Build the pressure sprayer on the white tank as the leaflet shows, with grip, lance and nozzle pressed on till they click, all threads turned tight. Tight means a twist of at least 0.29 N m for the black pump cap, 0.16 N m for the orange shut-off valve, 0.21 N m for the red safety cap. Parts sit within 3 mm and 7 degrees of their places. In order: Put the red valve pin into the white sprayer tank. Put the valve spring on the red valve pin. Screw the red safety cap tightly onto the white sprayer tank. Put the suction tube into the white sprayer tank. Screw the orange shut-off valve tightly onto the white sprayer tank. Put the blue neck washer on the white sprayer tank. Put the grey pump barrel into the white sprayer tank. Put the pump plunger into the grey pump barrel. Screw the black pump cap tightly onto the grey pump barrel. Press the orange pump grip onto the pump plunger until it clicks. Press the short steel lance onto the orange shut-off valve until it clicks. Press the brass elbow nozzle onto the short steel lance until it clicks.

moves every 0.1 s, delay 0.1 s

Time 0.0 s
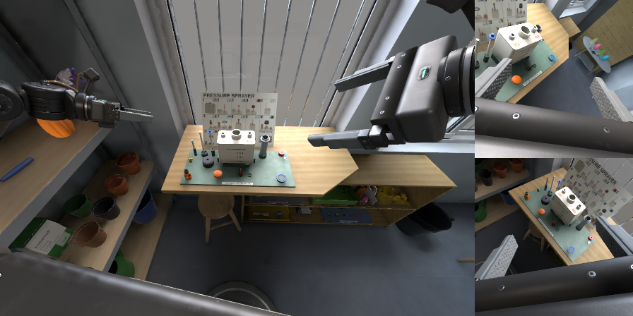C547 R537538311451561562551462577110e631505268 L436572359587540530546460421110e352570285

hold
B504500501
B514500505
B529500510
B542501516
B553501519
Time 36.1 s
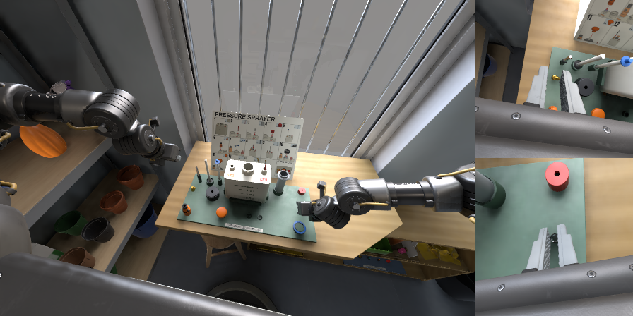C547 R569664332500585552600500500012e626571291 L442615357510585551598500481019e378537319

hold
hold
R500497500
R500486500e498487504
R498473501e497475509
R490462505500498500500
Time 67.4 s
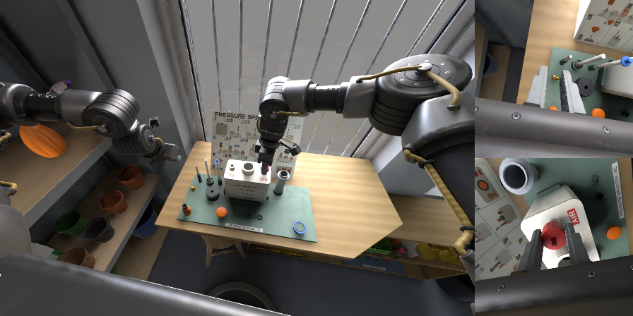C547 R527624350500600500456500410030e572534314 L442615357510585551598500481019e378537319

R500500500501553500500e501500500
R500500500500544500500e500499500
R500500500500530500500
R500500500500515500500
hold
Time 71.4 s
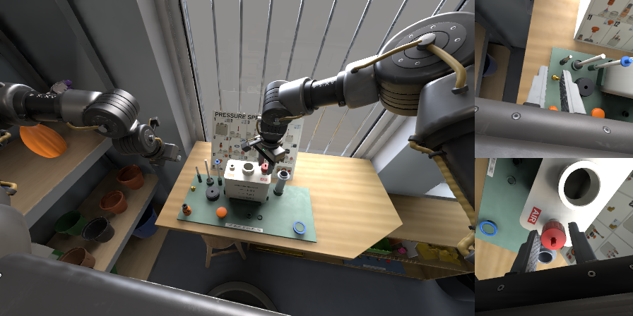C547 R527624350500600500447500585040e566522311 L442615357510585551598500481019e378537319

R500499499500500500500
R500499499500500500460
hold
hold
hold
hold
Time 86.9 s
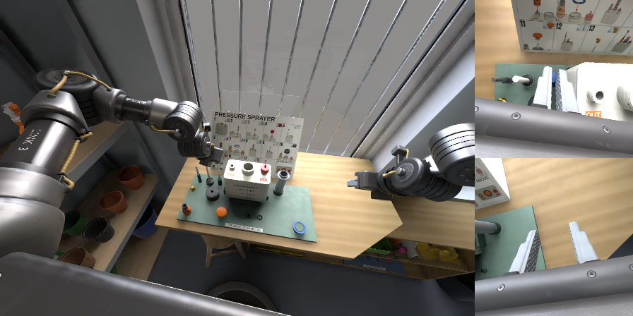C547 R599616325510586551598500481042e643529268 L481625365519583552594500465008e411545337

L500460500e499467495
L501455499e497464493
L502450499500501500500e499462491
L504448498e501453487
L506445497500502500500e501451484
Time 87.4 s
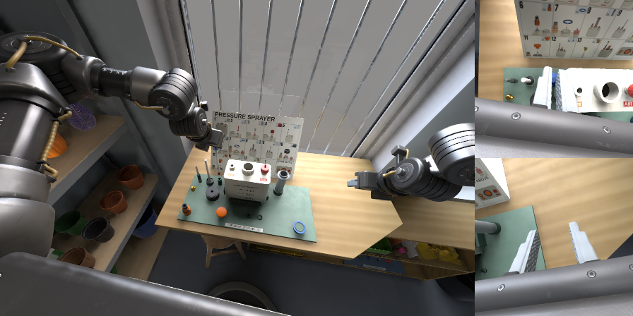C547 R599616325510586551598500481042e643530268 L481604365520583552593500464008e410530334

L508445495499503500500e501457483
L513447493499504500500e504463484
L519452490500504500500e512460483
L528470486500503500500e525466488
L533489483500502500500
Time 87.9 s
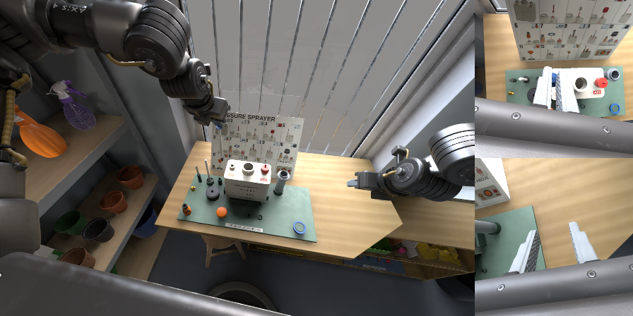C547 R599616325510586551598500481042e643530268 L488578361523583551591500459008e413508326

L526507487
L512514494500501500500
L502512499
hold
hold
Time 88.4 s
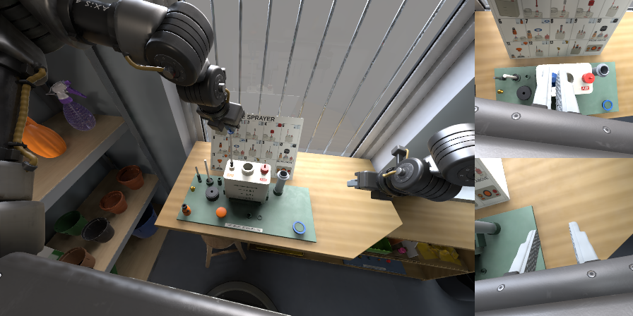C547 R599616325509586551598500481042e643530268 L496581357523583550591500458008e422504326

hold
hold
hold
hold
L499501501
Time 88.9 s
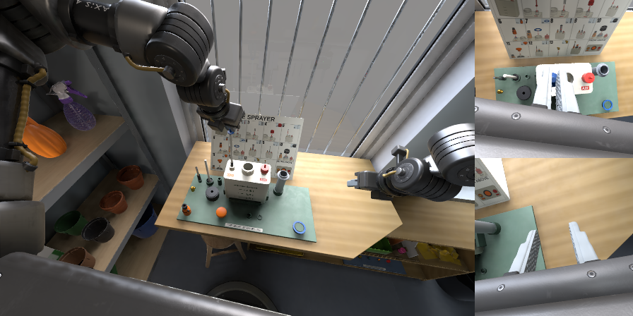C547 R599616325509586551598500481042e643530268 L496581357523583550591500458008e422504326

L500502501
L501504501
L501505500
L500505500
L499505499
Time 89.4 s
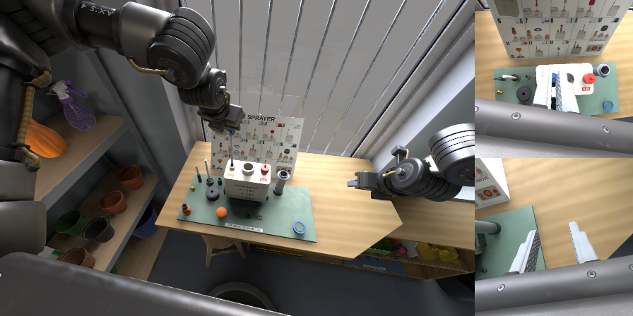C547 R599616325510586551598500481042e643530268 L496582357523583550591500458008e423505327

L499505499
L500505500
hold
L500501500
hold
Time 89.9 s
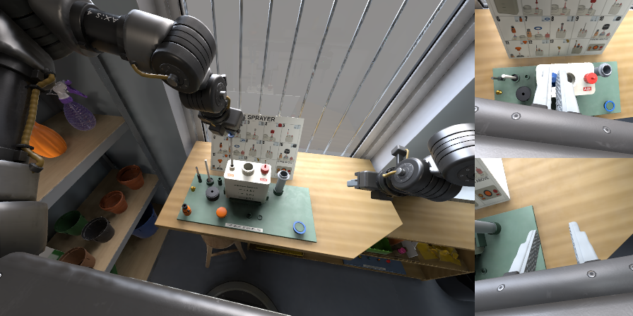C547 R599616325510586551598500481042e643530268 L496585357523583550591500458008e423507328

hold
hold
L500515500
L500530500
L500543500e508526514
L500546500e508529514
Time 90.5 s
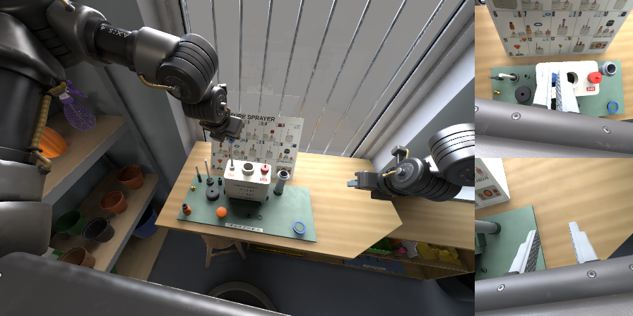C547 R599616325510586551598500481042e643530268 L496592357523583550591500458008e424510330

L500548500e509532514
L500547499
L500543499
L499538499
L499527500
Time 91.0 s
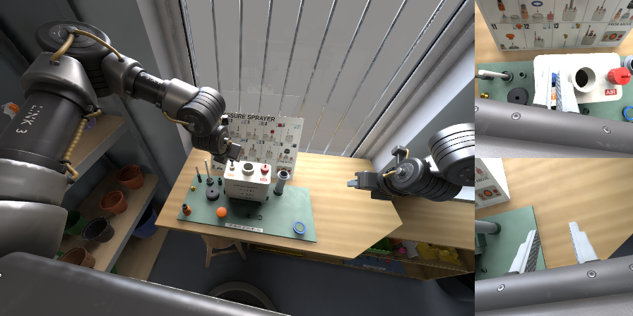C547 R599616325510586551598500481042e643529268 L496616357523583550591500458008e428527337

L499518499
L500508499
L500503499500500500514
hold
hold
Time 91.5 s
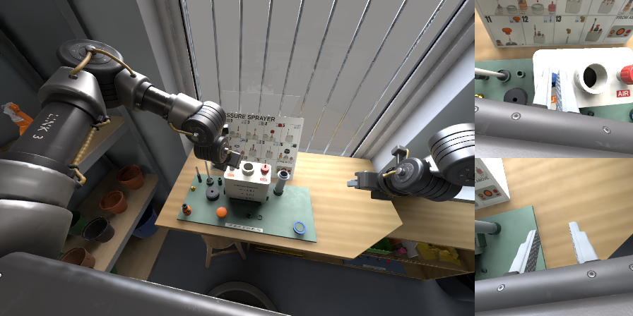C547 R599616325510586551598500481042e643530268 L496622357523583550591500458008e429534339

hold
hold
hold
L497487493
L492478486499497500516
L484481482497485499500e512473494
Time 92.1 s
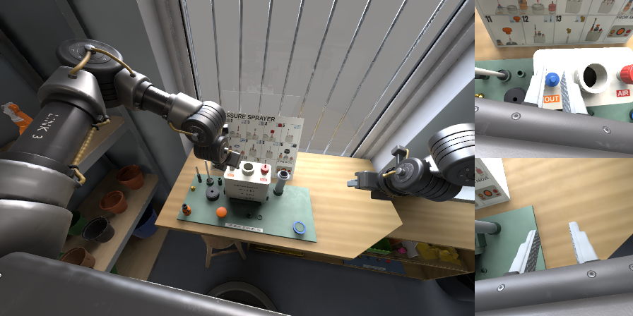C547 R599616325510586551598500481042e643529268 L496621356523584550591500458022e429532338

L478494482494471498500e527474494
L476506486493463497500e537475493
L475513489492459498500e534484495
L476515490492459498500e527491496
L475515489492459498500e522493496
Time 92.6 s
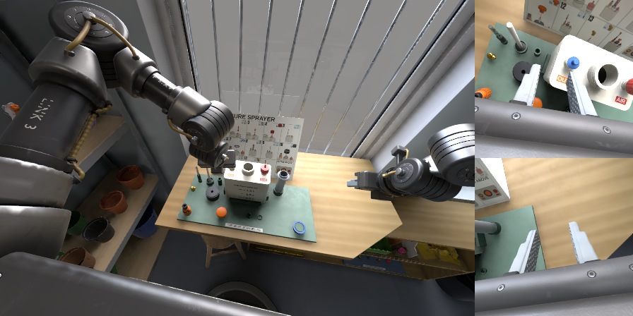C547 R599616325510586551598500481042e643530268 L485619349503587548600494503038e440521335

L475515488492459497500e513497498
L476514487492460497500
L478515487493460496500
L479515488494460496500
L479515487495459495500
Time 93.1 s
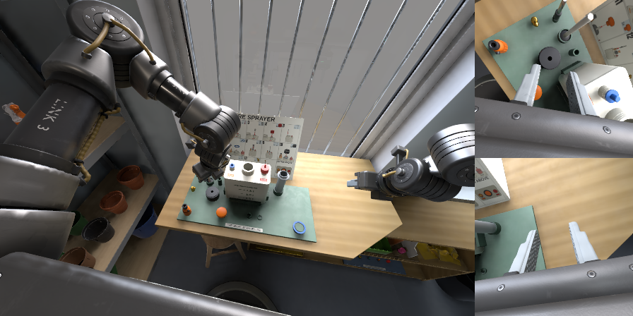C547 R599616326510586551598500481042e643530269 L474626343480594529573494568038e444522335

L479514487496459494500
L480514487497459493500e473514503
L480514488499460493500
L481514489501460493500
L482515489502460492500
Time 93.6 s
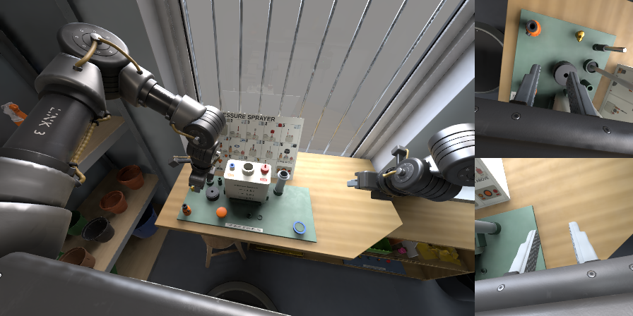C547 R599616325510586551598500481042e643529268 L463633337477597507509495599038e432529338

L482514490502460492500
L481514490503460492500
L482514490503460492500
L483514491503461493500
L484513492502463493500
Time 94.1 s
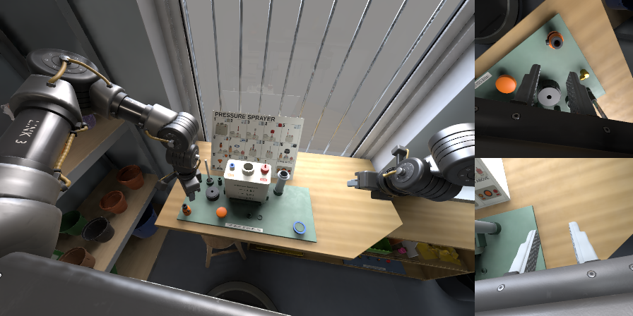C547 R599616325509586551598500481042e643529268 L454640332489599499441494581038e411538336

L486511493502467494500
L489508494502475495500
L493505496502483497500
L497503498501491498500
hold
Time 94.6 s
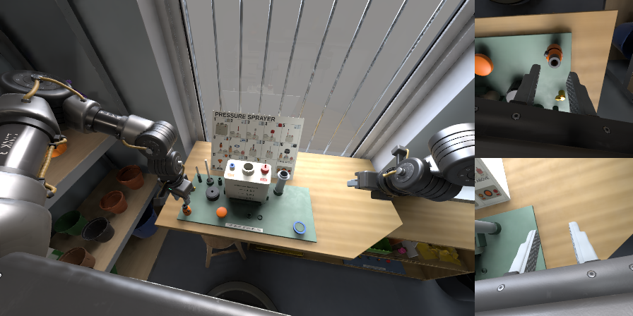C547 R599616325510586551598500481042e643529268 L448646328499600500409500541038e396545332

L500500500
hold
hold
L499508500
L499516500
L500522499
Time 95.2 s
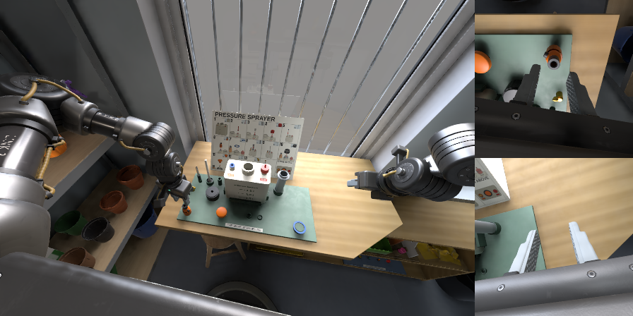C547 R599616325510586551598500481042e643529268 L447647328500600500408500539038e395546331

L500522500
L500519499
L500513500
L500507499500500501500
hold
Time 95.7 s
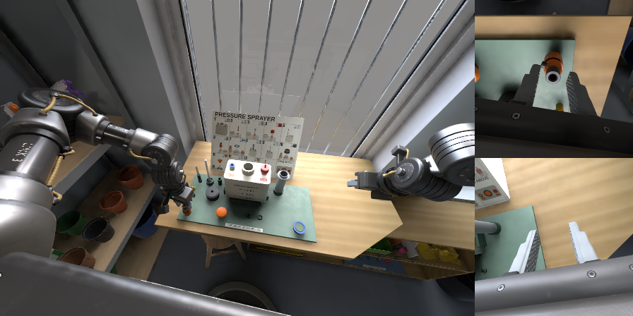C547 R599616325510586551598500481042e643529268 L447657328500600500408500539038e396554332

hold
hold
hold
L500500500500500499462
hold
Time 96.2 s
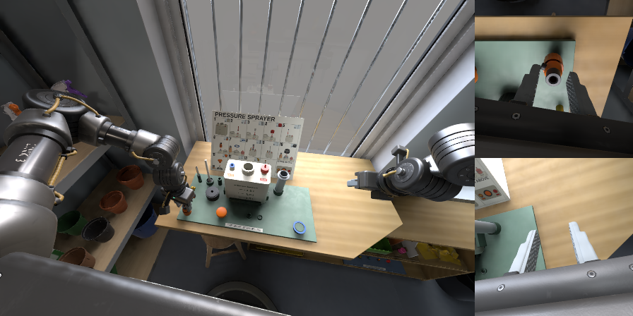C547 R599616325510586551598500481042e643529268 L447657328499600500408499539038e397554332

L500500500500500500500
hold
hold
hold
L500492500
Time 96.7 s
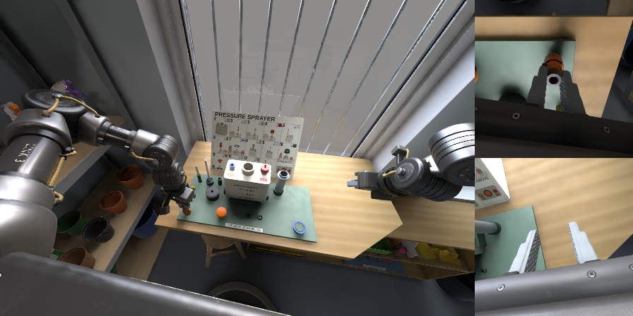C547 R599616325510586551598500481042e643529268 L447657328499600500408500539019e397554332

L501478501
L507466504500505500500
L517459510500512500500
L526457515500518500500
L531457518500521500500
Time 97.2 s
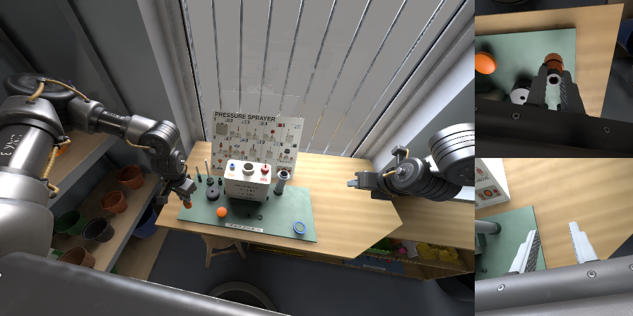C547 R599616325510586551598500481042e643529268 L452643331500600500412500548019e398546333

L533458519500522500500
L533459519500523500500e530467504
L532460519500522500500e530467502
L533459519500522500500
L533459519500523500500
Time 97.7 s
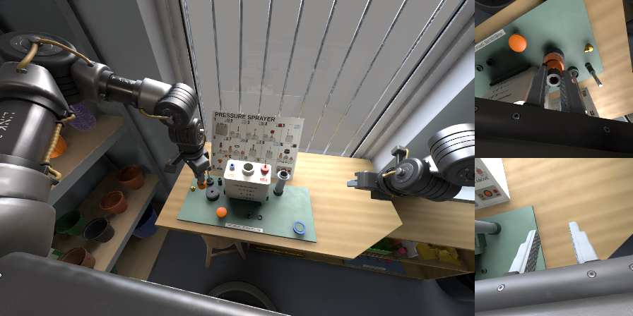C547 R599616325510586551598500481042e643530268 L468623340500600500438500578019e411530335

L533459519500523500500
L536463521500523500500
L540472523500523500500
L539487523500521500500
L536502521500518500500e541499501
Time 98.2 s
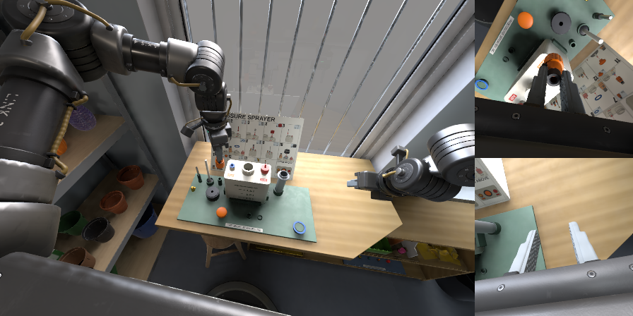C547 R599616325510586551598500481042e643530269 L487605351500600499473500596019e428517334

L525513515501512500500
L511518508
L501516502
L498509500500500499500
hold
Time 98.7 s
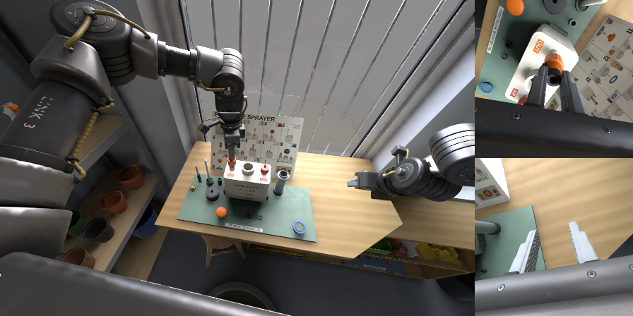C547 R599616325510586551598500481042e643529268 L495611356500600500487500599019e441520335

hold
hold
hold
hold
L499501499500501500500
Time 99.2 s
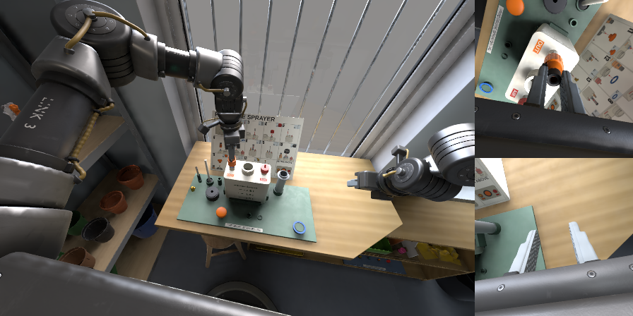C547 R599616325509586551598500481042e643529268 L495611356500600500488500599019e440520335

L499502499500502501500
R500500500 L500504499
L500505499
L500505499
L500505500
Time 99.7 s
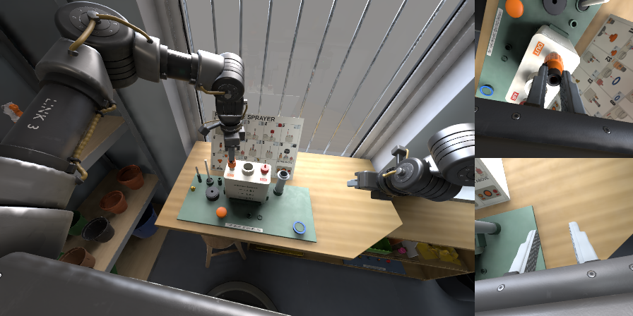C547 R599616325509586551598500481042e643530268 L495613355499600500489500599019e441521335

L500505500
L500505500
L500500500
hold
hold
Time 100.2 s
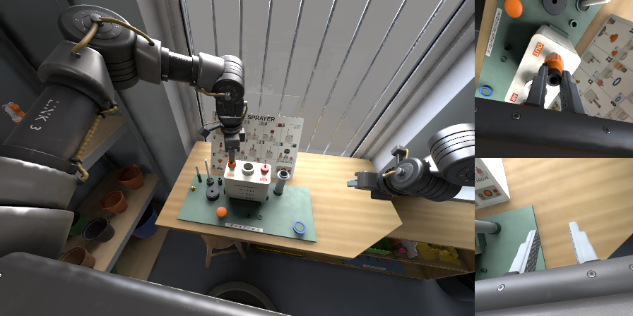C547 R599616326510586551598500481042e643530269 L495614355499600500489500599019e441522336

hold
hold
hold
L500500500500514500500
L500500501500529500500
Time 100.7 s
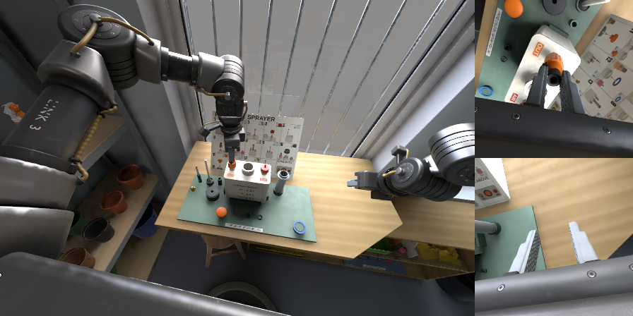C547 R599616326510586551598500481042e643530268 L495614355499600500491500600019e441522336

L500501501499543500500
L500501501499551500500e505489496
L500501500500557500500
L500501500500558500500
L501501500499558500500
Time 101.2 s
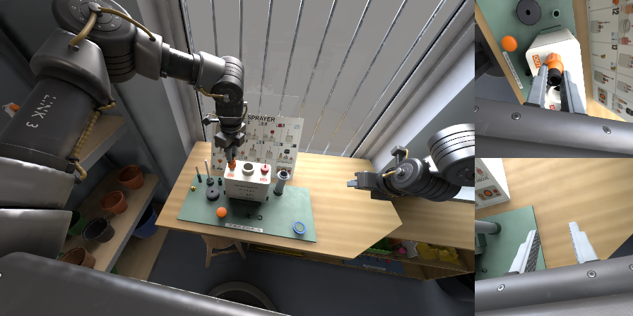C547 R599616326510586551598500481042e643530269 L495614356500600500567500574019e443518334

L501501500499558500500e508488494
L501501500499558500500e506492496
L501501500500558500500
L501501500500558500500e501501500
L501501500500557500500
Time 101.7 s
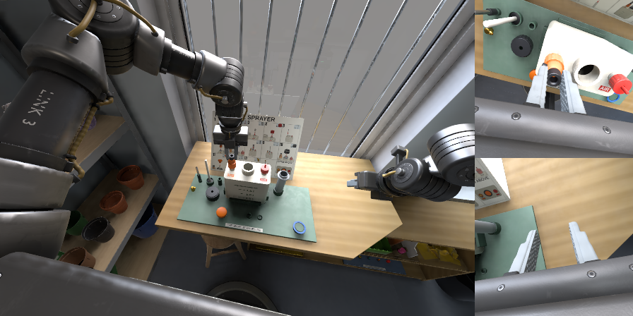C547 R599616326510586551598500481042e643530269 L495614356500600500598500481019e446514332

L501501500500558500500e500503501
L501501499500558500500
L501501499500558500500e500502501
L500501499499558500500e500502501
L500501499499558500500e499504502
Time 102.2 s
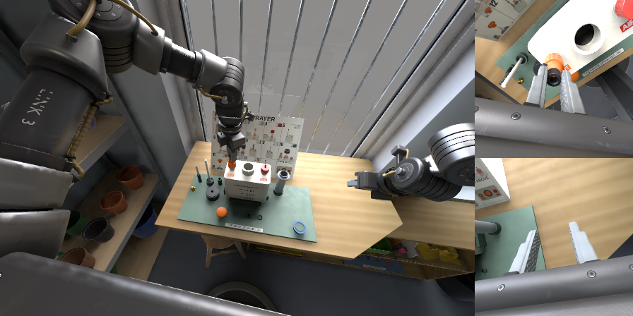C547 R599616325510586551598500481042e643529268 L496614355500600500535500406019e446513332

L500501499500557500500
L500501499500558500500e501500500
L500501499499556500500e501502501
L500501500499549500500
L500501499500539500500e499503501
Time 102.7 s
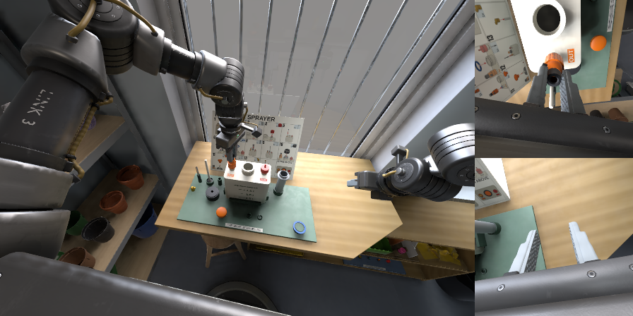C547 R599616325510586551598500481042e643530268 L495614355500600500441500419019e445514332

L500500499500522500500
L500500500500509500500
hold
hold
L500500500500499500510
L500500500500499500509
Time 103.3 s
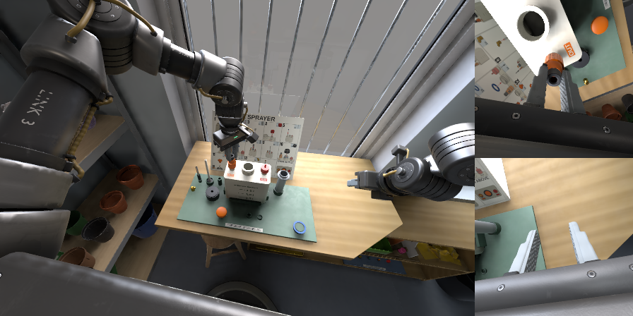C547 R599616325510586551598500481042e643529268 L495614355500600500421500439019e445514332

hold
hold
L500500500500498500500
L500500500500487500500
L500500500500473500500
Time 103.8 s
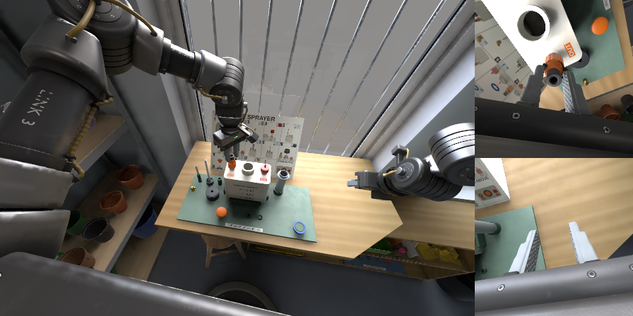C547 R599616325510586551598500481042e643529268 L495614355500600500422500437028e445514332

L500500500500458500500
L500500500500449500500
L500500500500444500500
L500500501500443500500
L499500500500442501500
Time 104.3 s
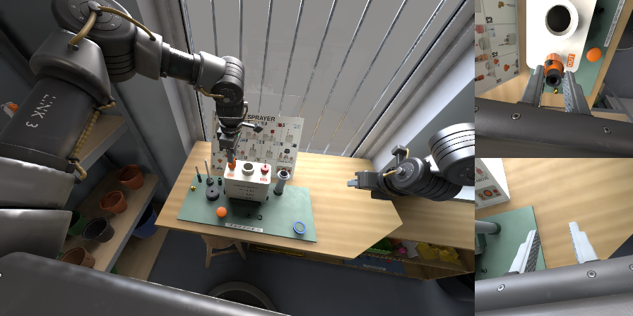C547 R599616325510586551598500481042e643529268 L496614355500600500482500402028e443518334

L499500500500443501500
L500500500501444500500
L500500500501443500500e498504502
L499500500500443500500e500499500
L500500500500443500500
